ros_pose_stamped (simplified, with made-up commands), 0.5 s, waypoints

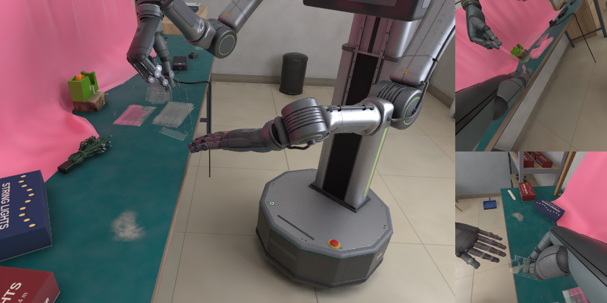R 687 -170 934, -32 32 -89, 95 15 -29, 0, tips 18 47 149, 19 63 150, 8 53 76, -12 51 68, -26 49 62. L 659 55 762, 14 -18 -97, -16 97 -20, 35, tips 66 -123 88, 32 -170 115, 5 -182 121, -21 -172 116, -47 -146 101. Camera 1132 518 1232, -59 -61 -52, -73 68 3
right_pose: {position: {x: 0.6866, y: -0.1698, z: 0.9344}, orientation: {x: -0.653, y: -0.720, z: -0.011, w: 0.234}}
right_gripper: {position: 0.0000}
right_thumb: {thumb_x: 0.0177, thumb_y: 0.0475, thumb_z: 0.1492}
right_index: {index_x: 0.0195, index_y: 0.0626, index_z: 0.1498}
right_middle: {middle_x: 0.0077, middle_y: 0.0530, middle_z: 0.0764}
right_ring: {ring_x: -0.0116, ring_y: 0.0507, ring_z: 0.0685}
right_little: {little_x: -0.0256, little_y: 0.0487, little_z: 0.0618}
left_pose: {position: {x: 0.6589, y: 0.0549, z: 0.7623}, orientation: {x: -0.087, y: 0.990, z: -0.095, w: 0.065}}
left_gripper: {position: 0.0351}
left_thumb: {thumb_x: 0.0662, thumb_y: -0.1234, thumb_z: 0.0883}
left_index: {index_x: 0.0319, index_y: -0.1702, index_z: 0.1149}
left_middle: {middle_x: 0.0052, middle_y: -0.1823, middle_z: 0.1210}
left_ring: {ring_x: -0.0210, ring_y: -0.1723, ring_z: 0.1158}
left_little: {little_x: -0.0472, little_y: -0.1463, little_z: 0.1012}

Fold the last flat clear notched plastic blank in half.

right_pose: {position: {x: 0.7168, y: -0.1659, z: 0.9266}, orientation: {x: -0.652, y: -0.662, z: 0.147, w: 0.339}}
right_thumb: {thumb_x: 0.0181, thumb_y: 0.0600, thumb_z: 0.1454}
right_index: {index_x: 0.0213, index_y: 0.0537, index_z: 0.1474}
right_middle: {middle_x: 0.0077, middle_y: 0.0531, middle_z: 0.0763}
right_ring: {ring_x: -0.0117, ring_y: 0.0509, ring_z: 0.0684}
right_little: {little_x: -0.0252, little_y: 0.0485, little_z: 0.0619}
left_pose: {position: {x: 0.6588, y: 0.0550, z: 0.7623}, orientation: {x: -0.087, y: 0.990, z: -0.095, w: 0.065}}
left_thumb: {thumb_x: 0.0665, thumb_y: -0.1234, thumb_z: 0.0881}
left_index: {index_x: 0.0320, index_y: -0.1704, index_z: 0.1157}
left_middle: {middle_x: 0.0052, middle_y: -0.1828, middle_z: 0.1216}
left_ring: {ring_x: -0.0210, ring_y: -0.1718, ring_z: 0.1163}
